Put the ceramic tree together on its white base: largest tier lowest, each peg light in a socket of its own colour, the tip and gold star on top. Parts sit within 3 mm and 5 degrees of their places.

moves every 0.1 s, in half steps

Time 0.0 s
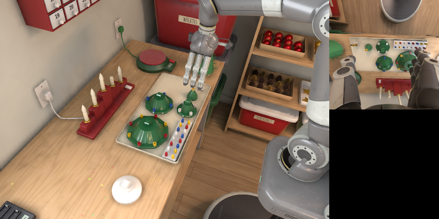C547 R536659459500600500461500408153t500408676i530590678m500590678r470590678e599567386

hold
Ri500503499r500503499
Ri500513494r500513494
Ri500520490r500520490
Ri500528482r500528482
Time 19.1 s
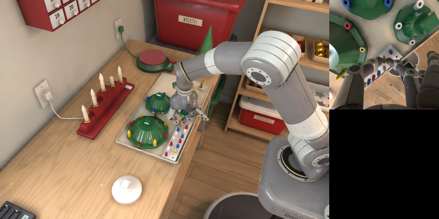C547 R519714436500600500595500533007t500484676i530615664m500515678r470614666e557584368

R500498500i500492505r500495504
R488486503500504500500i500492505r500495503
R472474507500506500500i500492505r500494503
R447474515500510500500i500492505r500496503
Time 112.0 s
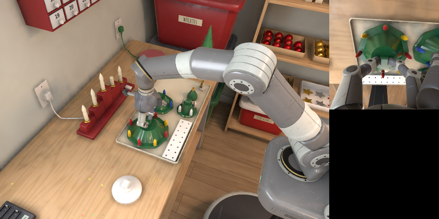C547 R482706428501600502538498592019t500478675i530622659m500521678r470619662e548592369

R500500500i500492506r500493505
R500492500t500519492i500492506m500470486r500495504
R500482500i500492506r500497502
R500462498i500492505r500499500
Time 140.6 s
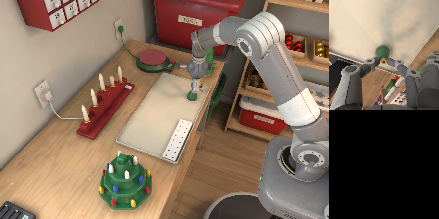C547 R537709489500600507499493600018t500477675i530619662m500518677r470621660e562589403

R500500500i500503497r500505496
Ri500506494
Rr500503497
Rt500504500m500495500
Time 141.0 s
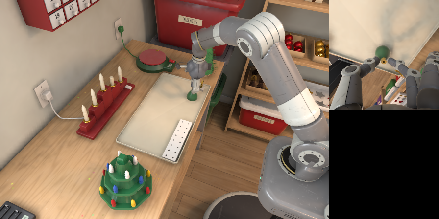C547 R537709489500600507499493600022t500476676i530619662m500521678r470625657e562589403

R500502500
Rt500505500
Rt500504500m500495500
Rt500504500m500495500
Rt500499500m500499500
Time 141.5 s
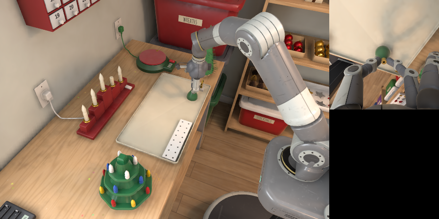C547 R537709489500600507499493600011t500481676i530619662m500515679r470625657e562589403

Rt500504498i500504496m500494497r500498502
Rt500508497i500501500m500488494r500493506
R500494498t500512495i500496503m500483492
R500484498t500511496i500494505r500492506
R498468496t500511496i500492506r500492506
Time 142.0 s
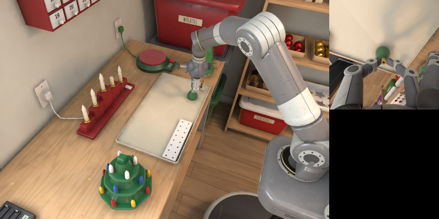C547 R537708489500600507499493600009t500482675i530616664m500514677r470618662e562588402

R493448488i500492506r500492506
R485434471i500493505r500492505
R471430445i500495503r500492505
R460440426r500492505
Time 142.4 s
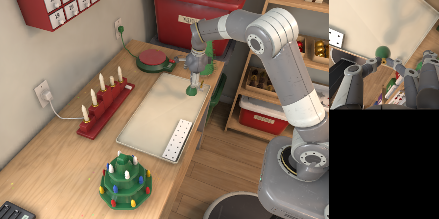C547 R534695482499600507499493600009t500482675i530608670m500514677r470608669e566582394

R454452416r500492505
R452460412i500496502r500492505
R452464410
R452466410i500495503r500496502
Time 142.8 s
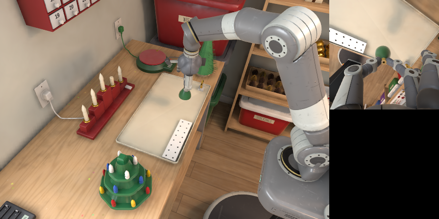C547 R525686466499600508500492600009t500482675i530605672m500514677r470600674e572576382

R452466410i500495502
R451468408
R452468410498498498500i500497501r500499500
R452466410i500496502r500498500
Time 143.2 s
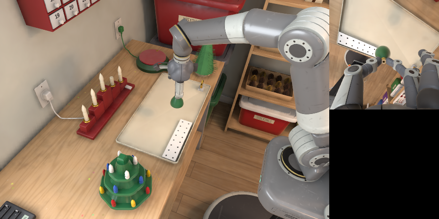C547 R513678443500600508499492600009t500482675i530599674m500514677r470597676e577572373

R450466410
R452466410
R452468410
R452468410e503500470
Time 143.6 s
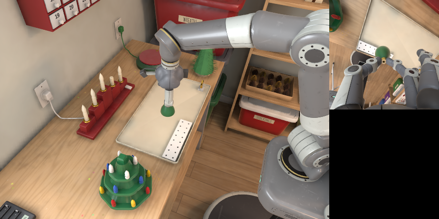C547 R502671423500600507499493600009t500482675i530595676m500514677r470595676e580571367

R452466410e499502470
R452466410i500499500m500485494r500499501e495502474
R452468412
R452468412
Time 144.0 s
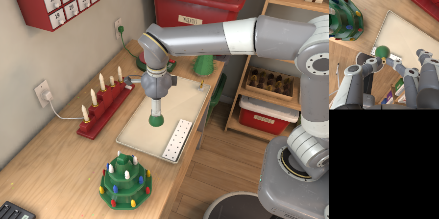C547 R491663404500600507499493600009t500482675i530594676m500514677r470595676e579571360

R451468408
R452468410
R452466410
R452466410
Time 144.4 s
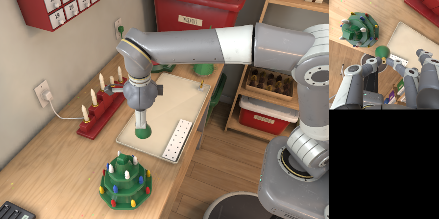C547 R480656384500600507499493600009t500482675i530594676m500514677r470594676e575573355

R452468410
R454474412500498500500
R456478418
R465488434
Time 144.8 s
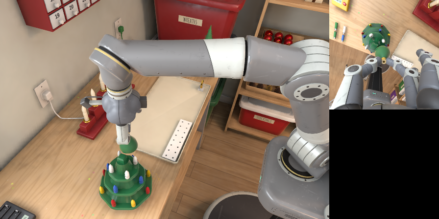C547 R471650367500600508498492600009t500482675i530594676m500514677r470594677e567578349

R476502457
R487506481
R496504494
R500500500498500502500
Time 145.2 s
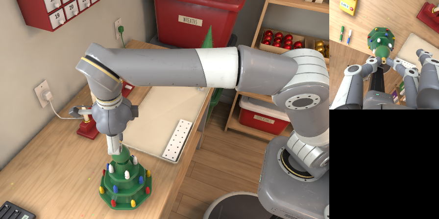C547 R466651358500600508498493600009t500482675i530594676m500514677r470594677e564581346

hold
hold
R502502500
R504506500500500502500
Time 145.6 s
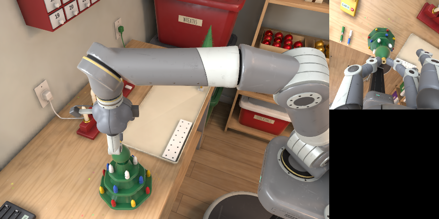C547 R466650358500600507498493600009t500482675i530594676m500514677r470594677e565581347

R504510502500498504500
R504510502500498504500
R502510500
R500510500
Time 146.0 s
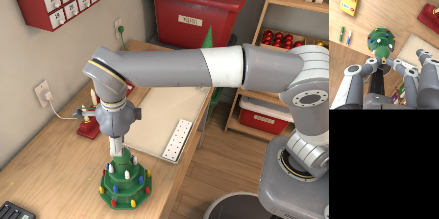C547 R467653358497600507497493600009t500482675i530594676m500514677r470594677e567579347

R500510500
R500510500
R500510500
R500510500
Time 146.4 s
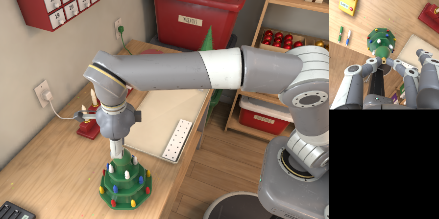C547 R466655358498600507497493600009t500482675i530594676m500514677r470594677e566580346

R500510502
R502512500
R502512500
R500508500
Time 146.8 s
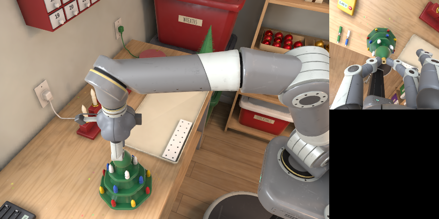C547 R467658358497600507497493600009t500482675i530594676m500514677r470594677e566580346

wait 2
Rt500506498m500491497
R500502502t500501500m500499500
Rt500499500m500501500
R500500502t500497500m500502500
R500486502t500496500m500503500
R502470506500498500500m500503500
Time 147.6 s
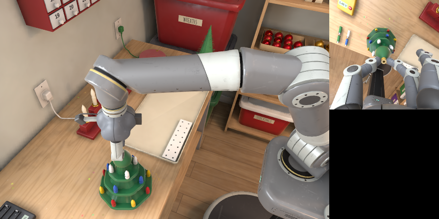C547 R467657359497600507497493600014t500480675i530594676m500516678r470594677e567580346

R515456527500492500500t500497500e516488509
R531454553500484500500t500499500i500514493m500503500r500514493
R544478574500482500500t500499500i500517491m500503500r500517491
R550508588500482500500i500517490r500517490
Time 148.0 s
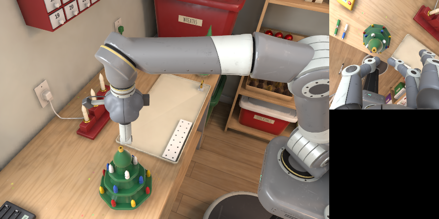C547 R473649369496600507488493599019t500477676i530604672m500520678r470604672e573575351

R550526590500480498500i500516489r500515490
R548532588500480498500t500499500i500514489r500514490
R548534588502482498500i500511491r500511491
R550534588502482500500
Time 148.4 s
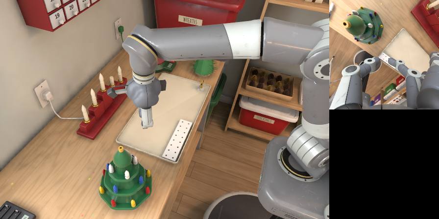C547 R483656388496600506473493596021t500477676i530621660m500521678r470621660e580571359

R550534588500480500500i500503497r500504496
R550534588500480500500i500502499r500505496
R550534588502482500500r500503497
R550534588502482498500r500504496
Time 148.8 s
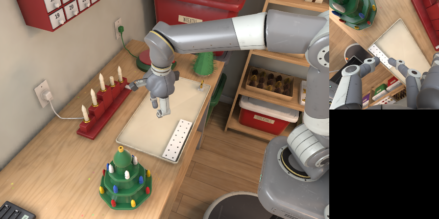C547 R495664408495600506459493591022t500476676i530626656m500521678r470623659e585568365

R550532588500482498500r500502498
R550534590500482500500
R550534590502482500500
R550534588502480500500
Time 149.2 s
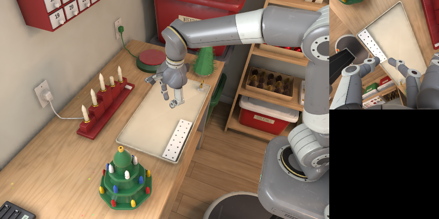C547 R506671427495600505446493584022t500476676i530625657m500521678r470625656e585568370

R548534586502480500500e485506521
R550534588502482500500
R550534588502482500500
R550534588500482500500
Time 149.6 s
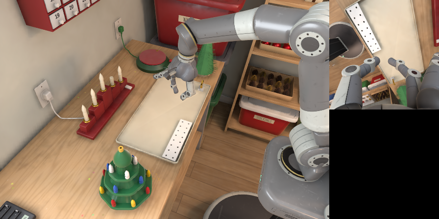C547 R517679446494600505434493575022t500476676i530625657m500521678r470625656e582570376

R548534588500480500500
R548534588502480500500
R550534588502482500500
R550534588502482500500
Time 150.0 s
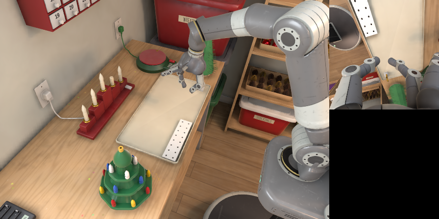C547 R528687465494600504424493564022t500476676i530625657m500521678r470625656e577574386

R550534588502482500500
R548534588502480500500
R550534588502480502500
R550534588502482502500
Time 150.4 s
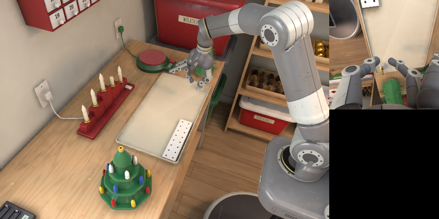C547 R539694485493600503415493552022t500476676i530625657m500521678r470625656e574580400

R550534588502482500500e491536567
R546532582502482500500e495538564
R537526564502486500500e503530552
R526516545502490500500e504522536
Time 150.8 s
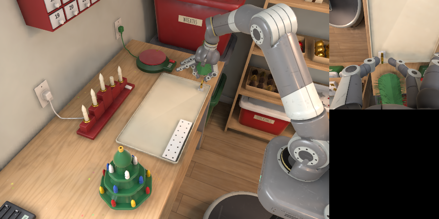C547 R549701502493600503409493541022t500476676i530625657m500521678r470625656e574588414

R511508521
hold
R500498498
hold
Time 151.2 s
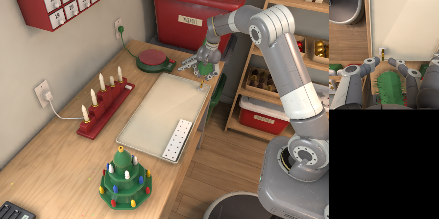C547 R551702505493600503408493538022t500476676i530625657m500521678r470625656e574589416

hold
R500500500
R500508500t500501500m500499500
R500520500t500504499i500498501m500493498r500497503
R500532500t500501500i500499500m500498500r500499500
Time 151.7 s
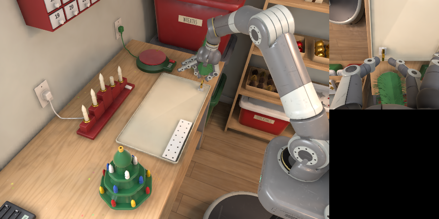C547 R551704505493600503408492539020t500477676i530624658m500520678r470625657e573590417

R500536500t500505499i500499501m500493498r500496503
R500536500t500502501i500502498m500501501r500500499
R500532500t500503499i500500501m500496499r500503498
R500522500t500500501i500500499m500502502r500506494
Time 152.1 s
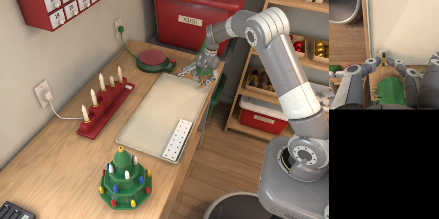C547 R551712505493600503408493539013t500480675i530623659m500516677r470619662e572592419

R502514500i500503497m500502501r500505496
R500508500i500502498r500503497
hold
hold
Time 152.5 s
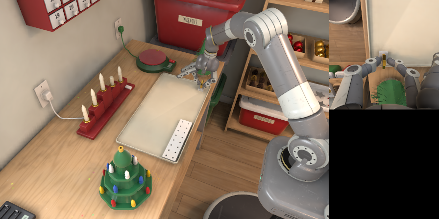C547 R551714505493600503408493539015t500480676i530625657m500518678r470624657e572593420

hold
Rt500505500m500496500
R500502500m500495500
Rt500506500m500495500
Rt500506500m500495500
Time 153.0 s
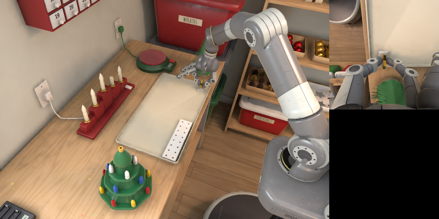C547 R551714505493600503408492539007t500484676i530625657m500514678r470625657e572593420

Rt500505500m500495500
Rt500502499m500496498
Rt500505497i500495504m500490495r500495504
R500498500t500508496i500493506m500485493r500493506
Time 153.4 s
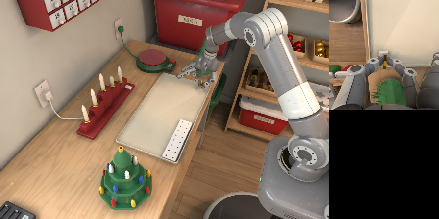C547 R551714505493600503408492539004t500485676i530624657m500513678r470624657e572593420

R502486500t500509495i500493506r500493506
R500468496t500510496i500492506m500485494r500492506
R489448481i500492506r500492506
R478436461i500492506r500492506
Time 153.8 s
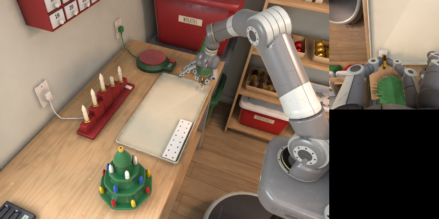C547 R550708503493600504408492539003t500486676i530614665m500512678r470614665e573590417

R465438438i500492505r500492505
R454446422498500500500i500492505r500492505
R450456412i500492505r500492505
R447462408i500492505r500492505
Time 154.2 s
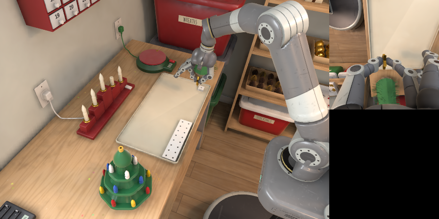C547 R540696487493600503408492539003t500486676i530605671m500512678r470605671e575580403

R447464408i500492504r500492504e507470434
R447462408
R447464408
R447464408i500497501r500497501
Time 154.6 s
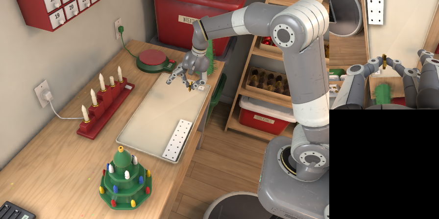C547 R529687467493600503408492539003t500486676i530597675m500512678r470597675e578574389

R447464408
R447464408
R448464410
R448464410
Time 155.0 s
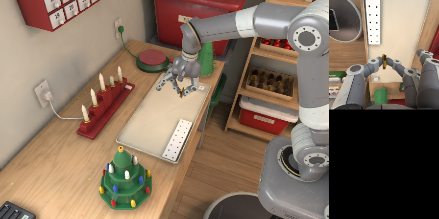C547 R519680450493600503408492539003t500486676i530595676m500512678r470595676e584570379

R450464410
R447464408
R447462408500498500500
R448464410
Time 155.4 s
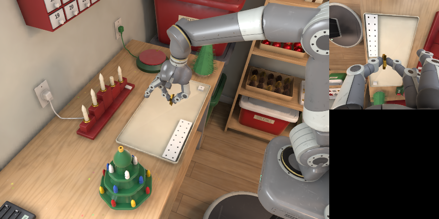C547 R507672430493600503408492539003t500486676i530595676m500512678r470595676e587568373

R447464408
R447464408
R447464408
R448464410
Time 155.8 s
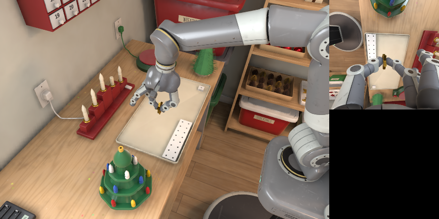C547 R494663407493600504408492538003t500486676i530595676m500512678r470595676e587568369

R448464410
R450464410
R449464408e475510471
R447464408
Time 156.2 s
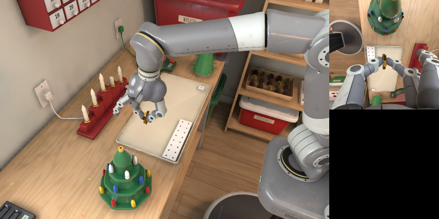C547 R482655387493600503408492538003t500486676i530595676m500512678r470595676e582569364

R447464408
R448464412
R452466416498498500500
R456470422
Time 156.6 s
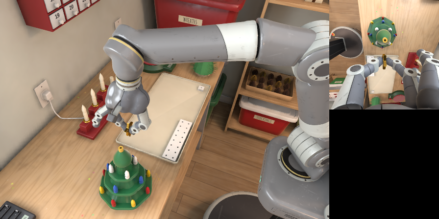C547 R471647368493600503408493538003t500486676i530595676m500512678r470595676e574573358

R467478442
R478486465
R491492484
R498498496
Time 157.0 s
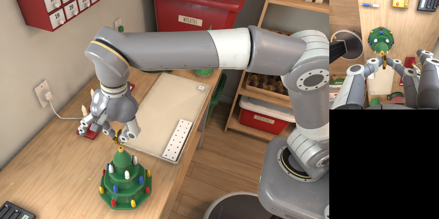C547 R466644359493600503408493537003t500486676i530595676m500512678r470595676e569576355

hold
hold
R504502500
R506506500
